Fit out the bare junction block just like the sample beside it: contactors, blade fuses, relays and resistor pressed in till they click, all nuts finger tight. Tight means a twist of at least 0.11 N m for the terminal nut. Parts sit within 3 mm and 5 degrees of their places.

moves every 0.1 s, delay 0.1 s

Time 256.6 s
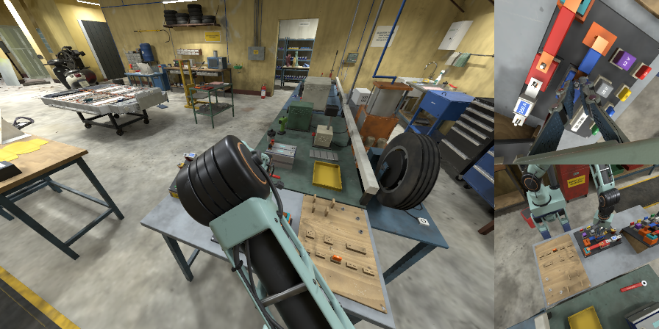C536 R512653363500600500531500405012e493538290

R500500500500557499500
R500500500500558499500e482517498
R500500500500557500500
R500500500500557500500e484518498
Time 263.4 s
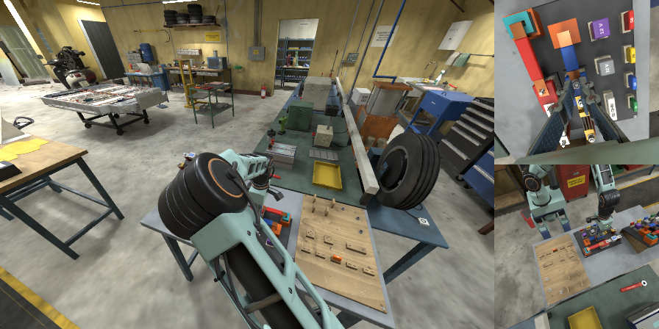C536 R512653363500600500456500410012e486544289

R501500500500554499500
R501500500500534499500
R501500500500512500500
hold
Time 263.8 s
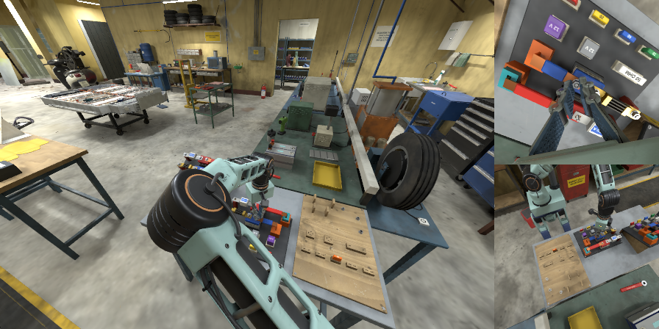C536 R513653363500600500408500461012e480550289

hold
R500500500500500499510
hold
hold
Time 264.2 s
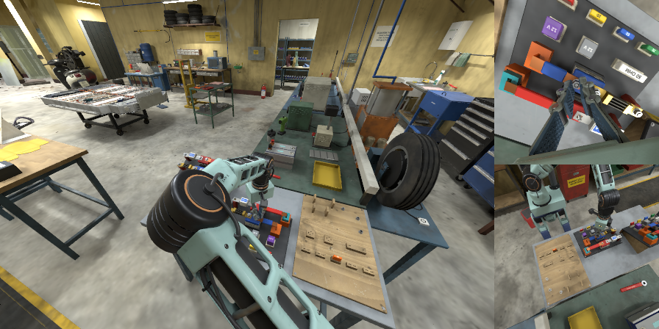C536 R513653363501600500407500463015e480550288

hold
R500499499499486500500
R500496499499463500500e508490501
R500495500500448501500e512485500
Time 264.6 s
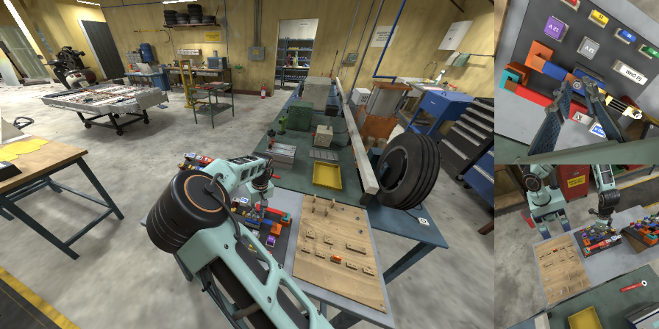C536 R513653363501600499410500456022e481549289

R500498500500443501500
R500500500500443500500
R500500501500443500500
R500500500500443500500e516486502
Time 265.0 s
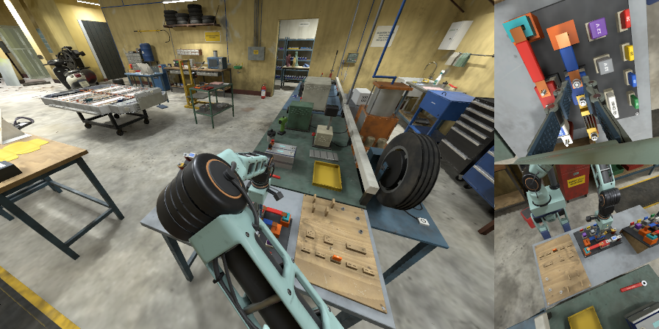C536 R512652363500600499472500404022e487543289

R500499500500442500500
R500500500500443500500
R500500500500442500500e518488503
R500500500500442500500
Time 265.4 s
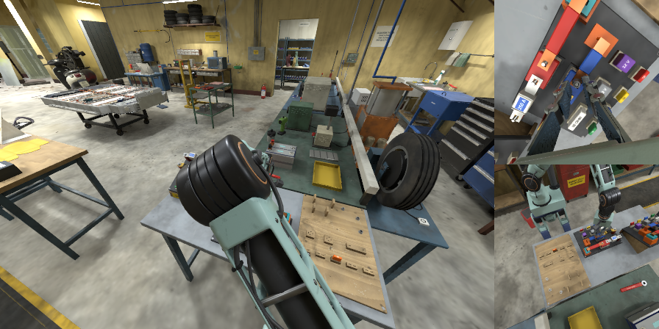C536 R512652364500600500555500417022e495536290

R500500500500443501500
R501499500500443501500e518491503
R500500500500443500500
R499500500500443500500
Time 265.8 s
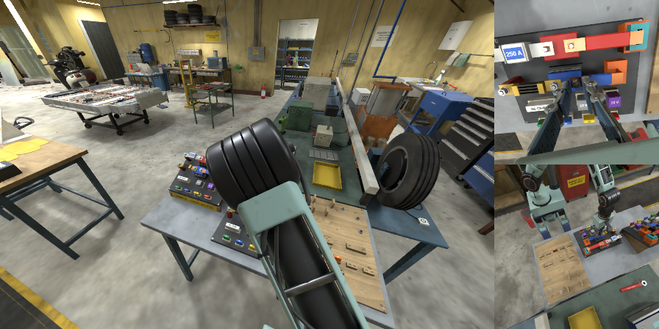C536 R512652364500600500599500489022e503532292

R500500500500442500500
R501499500500442500500
R500500499500443500500e515495503
R500500500500443500500
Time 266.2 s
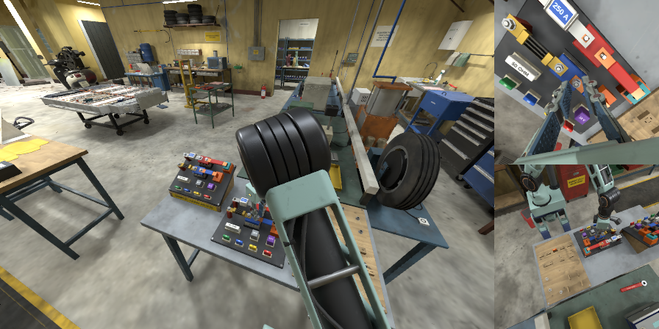C536 R512651364500600500564500577022e513528294

R500500500500443500500
R500500500500443500500
R500502500500443500500
R500503500500442500500e515500505
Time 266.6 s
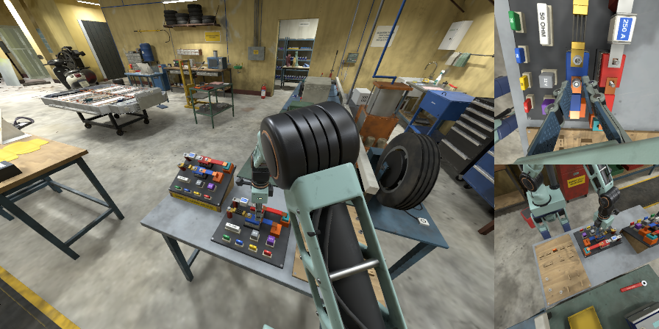C536 R512651364500600500494500600022e519527295

R500503500500442500500
R500502500500455500500
R500501500500478500500
R500500500500495500478
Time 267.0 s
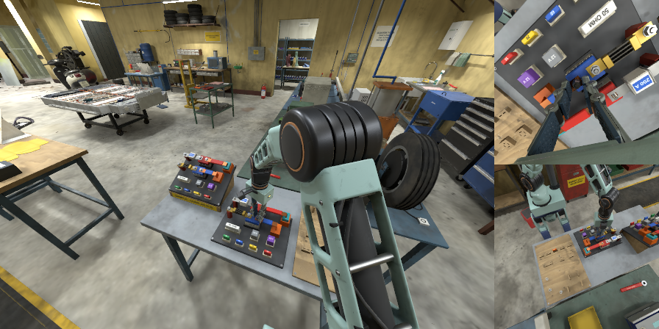C536 R512652364500600501422500562022e525527297

hold
hold
hold
hold
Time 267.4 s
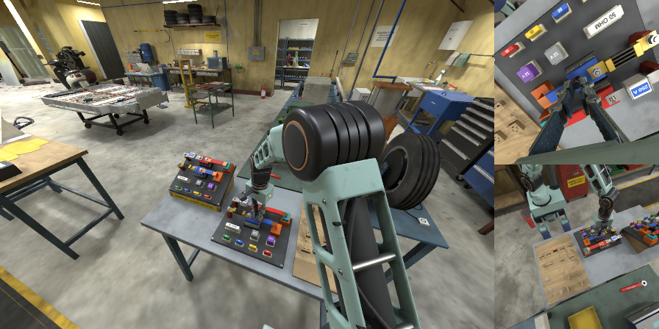C536 R512652364500600501421500561013e526527297

hold
R500501500500513500500
R500501500500536500500e488501498
R500501500500552500500
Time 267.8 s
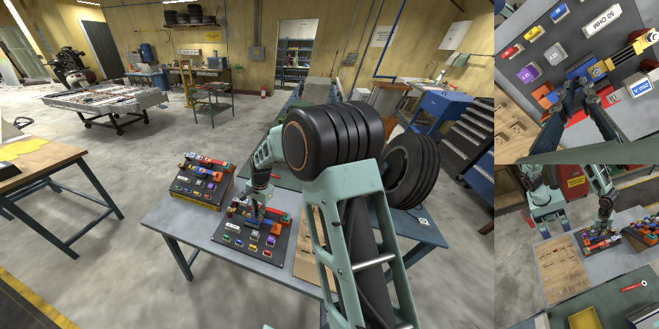C536 R512652364500600501426500567012e525527297

R500501500500557500500
R500501500500558500500e481503496
R500501500500557500500
R500501500500558500500
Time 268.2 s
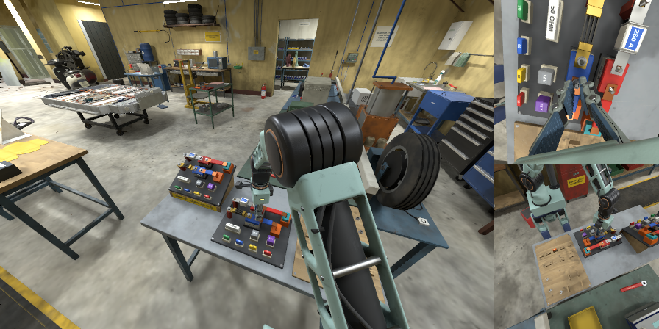C536 R512653364500600500510500599012e516528295

R500501500500558500500e480505496
R500501500500558500500
R500501500500558499500
R500501500500557500500
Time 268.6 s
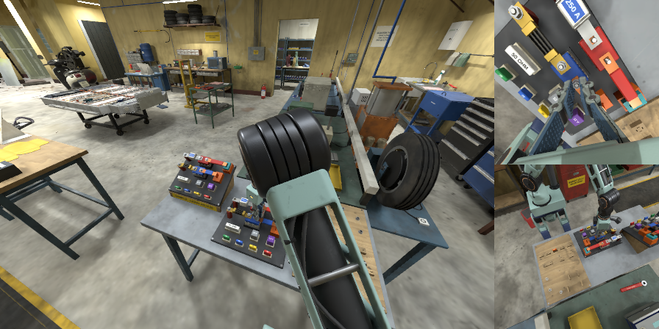C536 R512653364500600500577500564012e510529294

R500501500500557500500e480509496
R500501500500558500500
R500501500500558499500
R500501500500557500500e480512497
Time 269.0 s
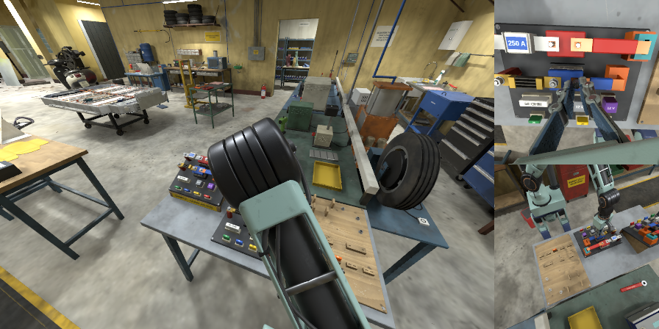C536 R512653364500600500599500483012e502533292

R501501500500557500500
R500501500500558500500
R500501500500557500500e480514498
R500501500500558500500
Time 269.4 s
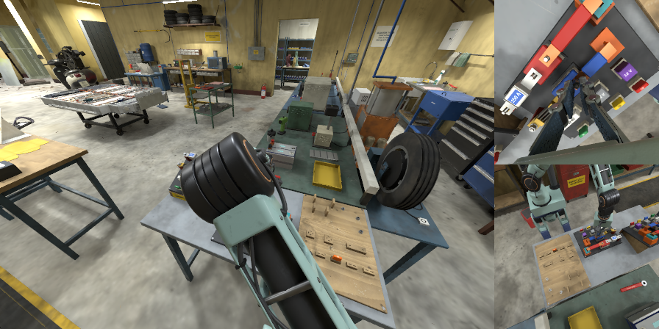C536 R512653363500600500551500414012e494537290

R500501500499558499500
R501501500499557500500e482517498
R501501500500557500500
R500501500500558499500
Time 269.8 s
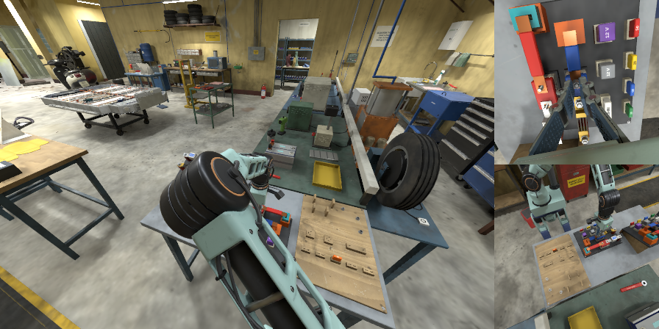C536 R512653363499600500457499410012e484546289

R500501500500558499500e484518498
R500500500500545499500
R500500500500521499500
hold
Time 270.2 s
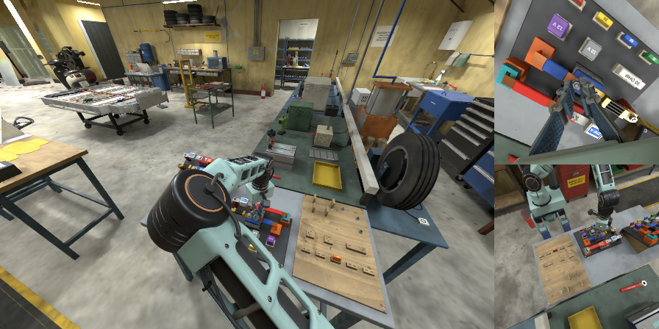C536 R513653363500600500409500458012e480550288

hold
R500500500500500500510
hold
hold
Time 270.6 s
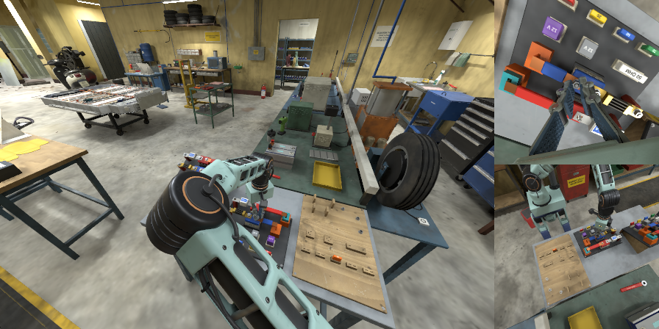C536 R512653363500600500407500463013e479551288

hold
R500500500500496500500
R501498500500476500500
R501496500500454500500e511486500
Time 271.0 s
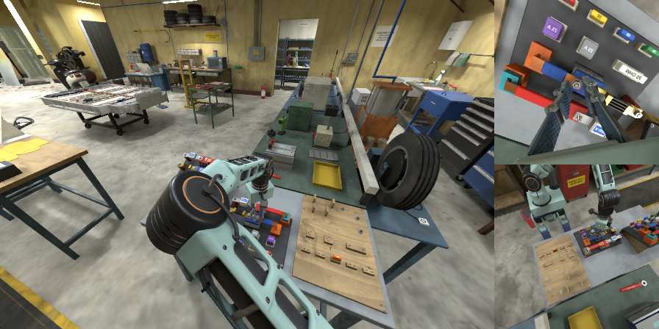C536 R512653363500600500408500461022e480551288

R501496500500444500500e513485501
R500498500500443500500e515485502
R499500500500442500500
R500500500500442500500
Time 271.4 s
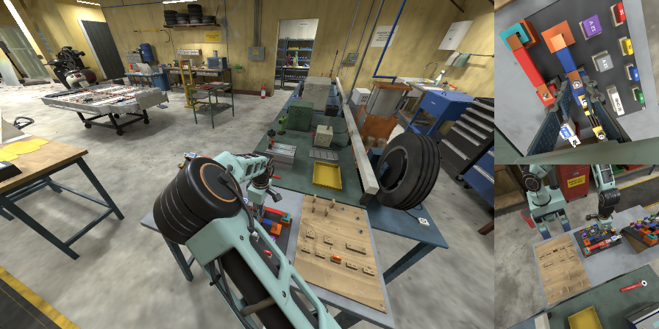C536 R513652363500600500461500408022e485544289

R500500500500443500500
R500500500500443500500e516488503
R500500500500442500500
R500499500500443500500
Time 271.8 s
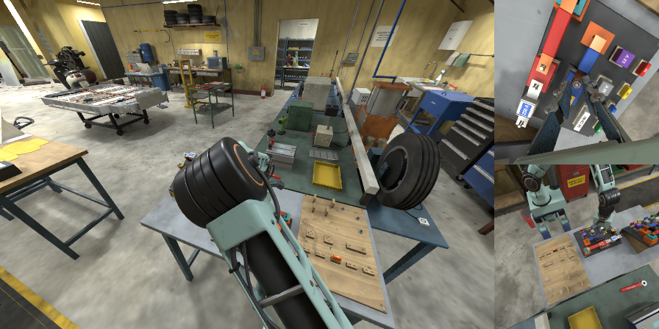C536 R512652364500600500546500411022e493537290

R501499500500443500500e518489503
R500500500500442500500
R499500500500442500500
R500500500500443500500
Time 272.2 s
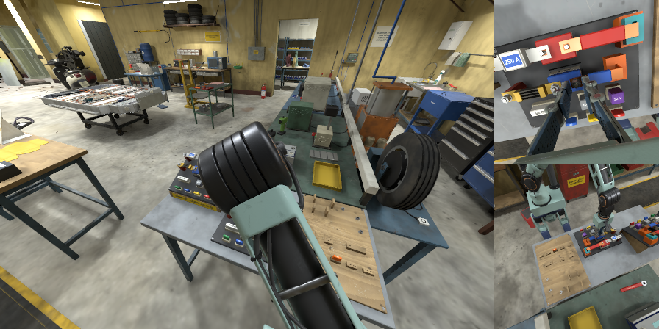C536 R512652364500600500599500489022e504531292

R500500500500442500500e517494504
R500500500500443500500
R500500499499443500500
R501500500500443500500
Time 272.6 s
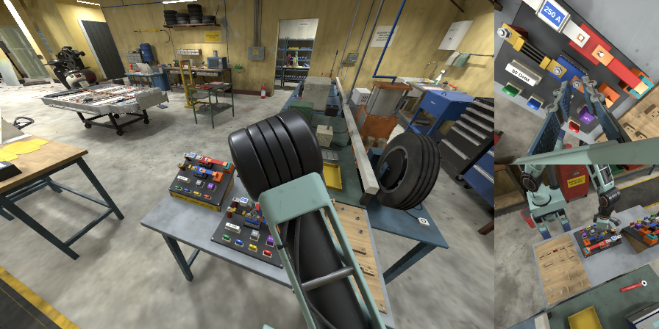C536 R512652364500600500579500561022e509529293

R500500501500443500500e516496503
R500500500500443500500
R500501500500442500500
R500502500500443500500e515498505
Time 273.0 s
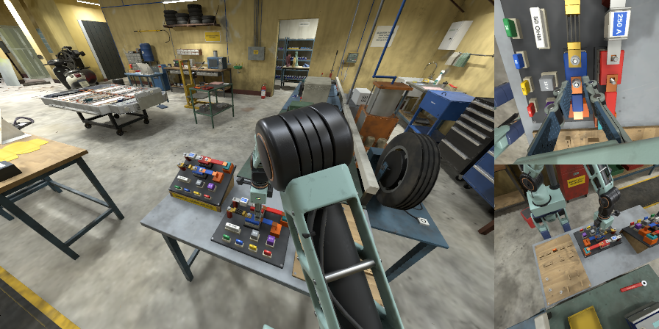C536 R512652364500600500504500600022e517527295

R500503500500443500500
R500503500500447500500
R501502500500467500500
R500500499500488500478
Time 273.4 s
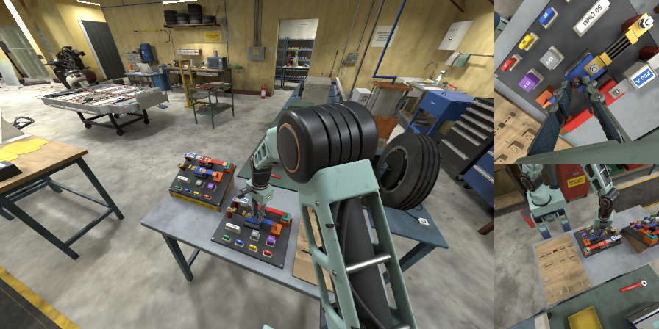C536 R512653364500600501428500569022e524527297

R499500499
hold
hold
hold
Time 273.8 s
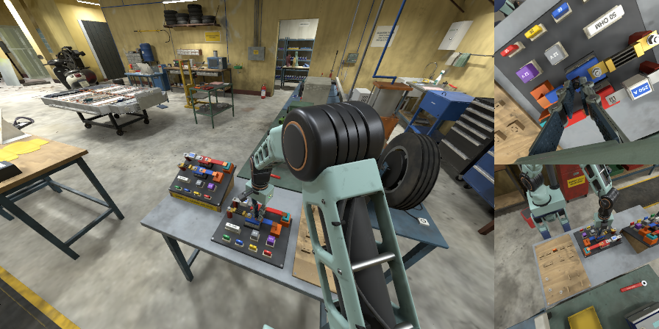C536 R512653364500600501421500561013e525527297

hold
R500500500499504500500
R500500500500524500500e491501498
R500500500500546500500
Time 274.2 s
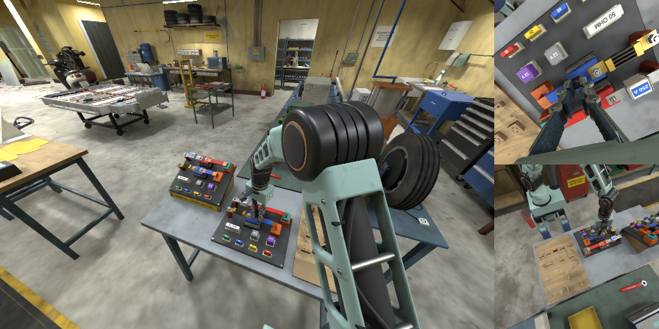C536 R512653364500600500422500563012e525527297

R500500500500556500500
R500500500500557500500e481503496
R500500500500557500500
R500500500500557500500
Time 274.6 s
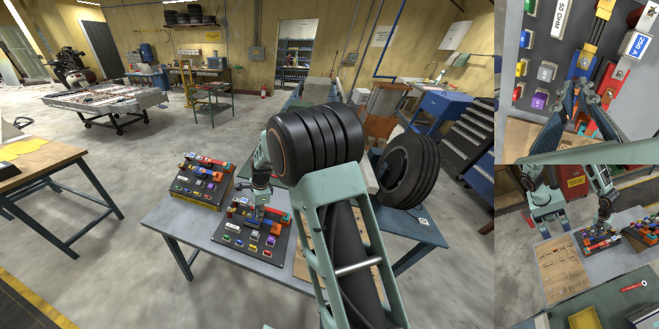C536 R512653364500600500488500599012e518527296

R500500500500556500500e481505496
R500500500500557500500
R500500500500558499500
R500500500500556499500
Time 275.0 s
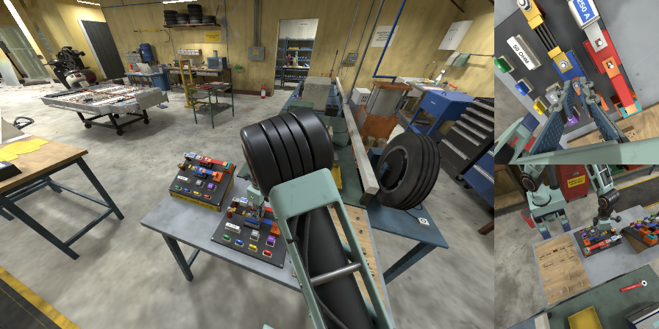C536 R512653364500600500568500573012e511529294

R500500500500557500500e480508497
R500500500500557500500
R500500500500557499500
R500500500500556500500e480511497
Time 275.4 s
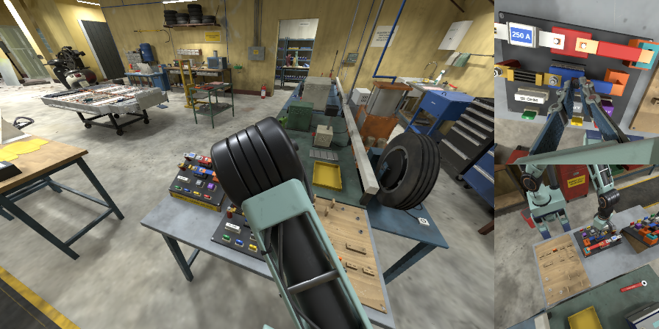C536 R512653363500600500600500496012e502532292

R501500500500557500500
R500500500500557499500
R501500500500557499500
R501500500500557500500e481515497
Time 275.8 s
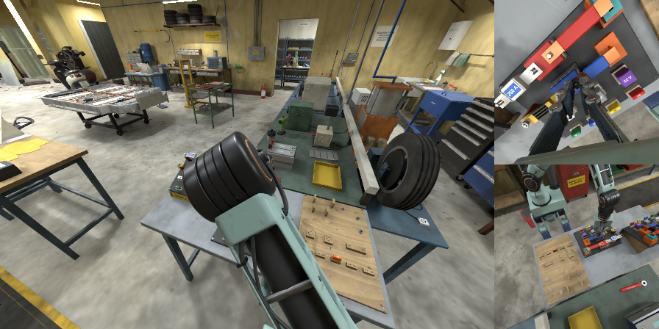C536 R512653363500600500561500421012e494537291

R501500500500557500500
R500500500500556499500
R500500500500552499500e483515498
R501500500500549500500
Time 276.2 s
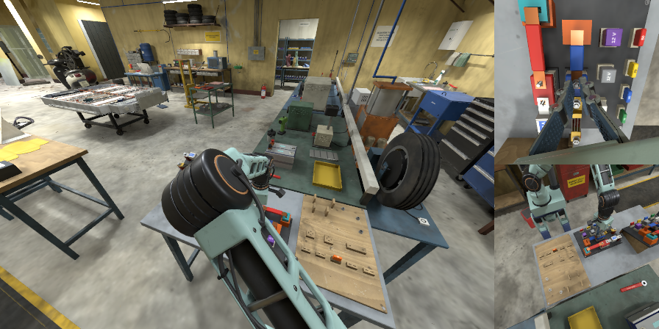C536 R512653363500600500481500402012e487543289

R501500500500547500500
R501500500500543499500e487515498
R500500500500528499500
hold
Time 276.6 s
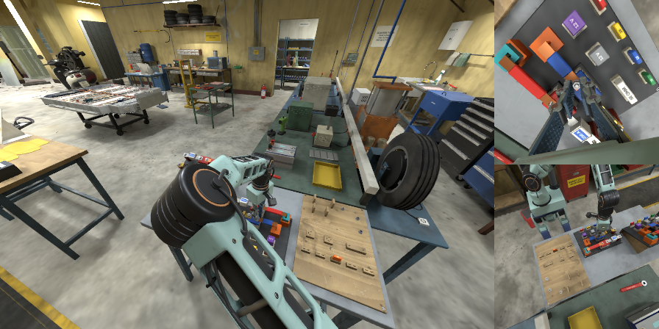C536 R513654363500600499423500437013e481549289

hold
hold
R500500501500500500510
R500500501500500500508
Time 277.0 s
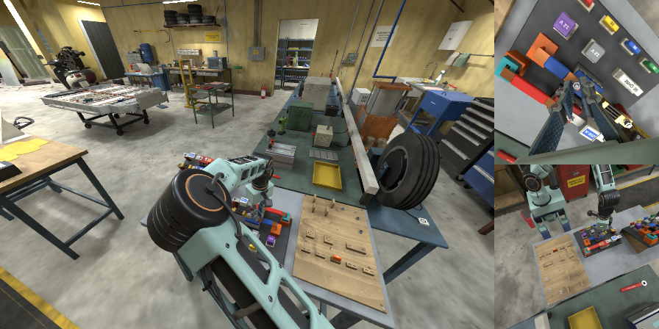C536 R513653363500600500417500444013e480550289

R500501500
hold
hold
hold
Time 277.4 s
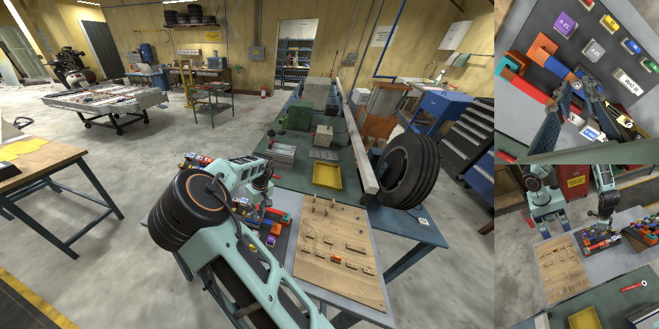C536 R513654363500600500417500444022e480550289

R502487500500498500500
R506476501500493500508
R523476505500481500500
R542485509500470500500
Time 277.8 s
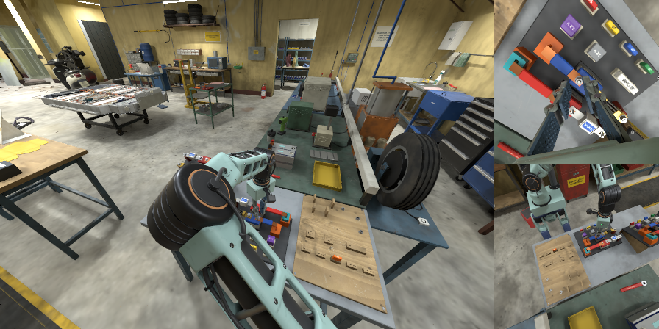C536 R515647364501600500422500437028e482547288

R553492512499465501500e533489523
R555497512500464500500e534493526
R555500512500463500500e536494525
R554500512500463500500e538496523
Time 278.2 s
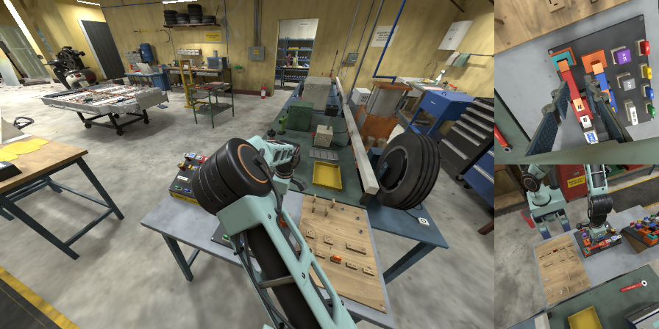C536 R537644369500600500464500407030e495542296

R555500512500463500500e539498521
R554500512501464500500e539499520
R554500511501464500500
R555500511500464500500
